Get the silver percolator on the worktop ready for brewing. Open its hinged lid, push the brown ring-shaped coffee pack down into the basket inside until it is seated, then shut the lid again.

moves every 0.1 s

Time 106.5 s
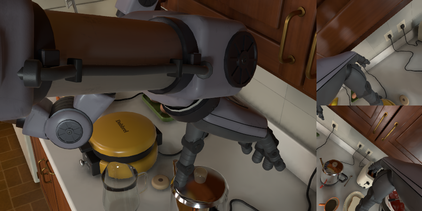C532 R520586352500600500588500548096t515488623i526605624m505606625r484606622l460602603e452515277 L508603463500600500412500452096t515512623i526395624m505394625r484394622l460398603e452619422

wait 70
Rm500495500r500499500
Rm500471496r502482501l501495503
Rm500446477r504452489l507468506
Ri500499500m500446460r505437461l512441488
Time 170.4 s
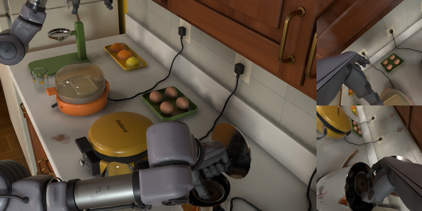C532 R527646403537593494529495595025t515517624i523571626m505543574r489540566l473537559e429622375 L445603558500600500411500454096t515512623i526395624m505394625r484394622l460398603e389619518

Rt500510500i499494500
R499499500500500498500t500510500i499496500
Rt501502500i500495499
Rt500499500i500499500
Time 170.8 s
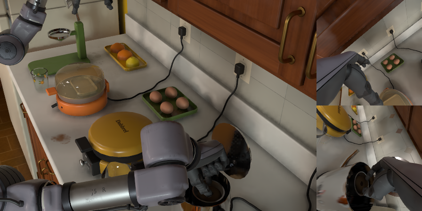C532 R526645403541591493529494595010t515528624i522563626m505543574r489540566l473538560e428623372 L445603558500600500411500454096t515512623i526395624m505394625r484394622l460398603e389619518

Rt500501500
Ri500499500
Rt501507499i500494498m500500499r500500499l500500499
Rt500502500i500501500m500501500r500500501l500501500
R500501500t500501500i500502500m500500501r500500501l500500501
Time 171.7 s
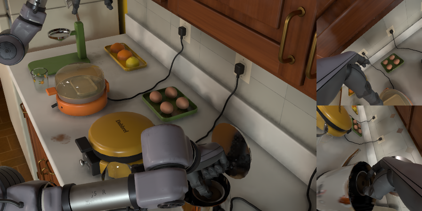C532 R526647402541591493529494595008t515530624i522562625m505543575r489540567l473538560e427623373 L445603558500600500411500454096t515512623i526395624m505394625r484394622l460398603e389619518

R500506500
R500506500
R500507500
R500508500500500501500
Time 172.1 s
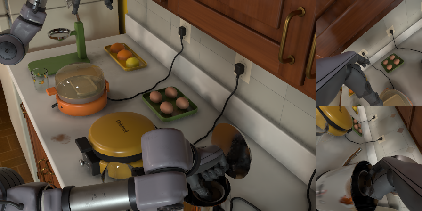C532 R527648402542591493529494595008t515530624i522562625m505543575r489540567l473538560e427624373 L445603558500600500411500454096t515512623i526395624m505394625r484394622l460398603e389619518

R499510500i500501501
R499500500500500500500i500502501
Rt501501500
hold
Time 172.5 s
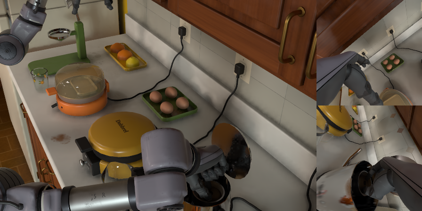C532 R526648403542591493529494595008t515530624i522562626m505543575r489540567l473538560e427624372 L445603558500600500411500454096t515512623i526395624m505394625r484394622l460398603e389619518

Rt501500500
R500501500
hold
hold
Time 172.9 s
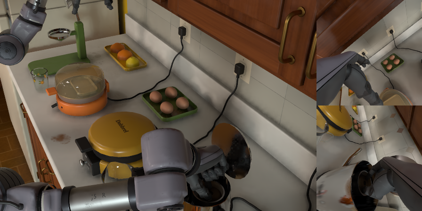C532 R526648402542591493529494595008t515531624i522563626m505543575r489540567l473538560e427624373 L445603558500600500411500454096t515512623i526395624m505394625r484394622l460398603e389619518

hold
hold
hold
hold
Rt500499501
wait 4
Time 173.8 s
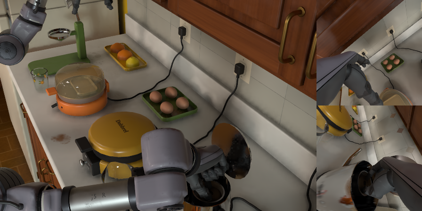C532 R526648403542591493529494595008t515530625i522562625m505543575r489540567l473538560e427624373 L445603558500600500411500454096t515512623i526395624m505394625r484394622l460398603e389619518

Rt500499500
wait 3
Ri500502501
Rt500499500
hold
Rt500499499
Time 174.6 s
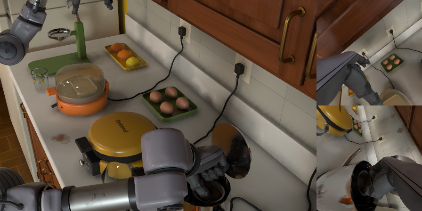C532 R526648402542591493529493595008t515530625i522563626m505543575r489540567l473538560e427624373 L445603558500600500411500454096t515512623i526395624m505394625r484394622l460398603e389619518

Ri500501500
hold
hold
hold
Rt500500501
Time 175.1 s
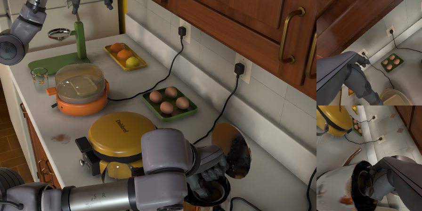C532 R526648403542591494529493595009t515530624i522563626m505543575r489540567l473538560e427624373 L445603558500600500411500454096t515512623i526395624m505394625r484394622l460398603e389619518

hold
Ri500500499
hold
hold
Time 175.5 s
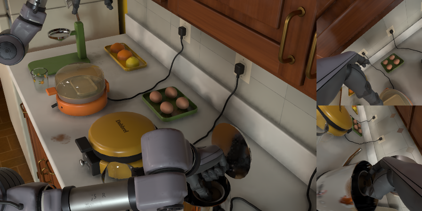C532 R526648403542591493529494595009t515530625i522563625m505543575r489540567l473538560e427624373 L445603558500600500411500454096t515512623i526395624m505394625r484394622l460398603e389619518

hold
Rt501503499i500499500m500500499r500500499l500500499
Rt501508498i500495499m500500498r500500498l500500498
Rt501512497i499491498m500500497r500500497l500500497
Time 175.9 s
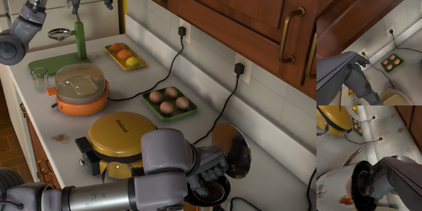C532 R526648403542591493529494595003t515534623i522561625m505544573r489540565l473538559e427624373 L445603558500600500411500454096t515512623i526395624m505394625r484394622l460398603e389619518

Ri499491497m500500497r500500497
Rt500504499i499495499m500500497r500500497l500500498
Rt499490502i500507502m500500503r500500502l500500502
hold
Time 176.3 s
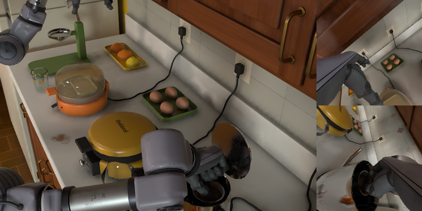C532 R526648402542591493529494595000t515536623i521558624m505543572r489540564l473538558e427624373 L445603558500600500411500454096t515512623i526395624m505394625r484394622l460398603e389619518

Rm500500503
Ri500504501
Rt500498501i500503501
hold
Rt501498501i500502501
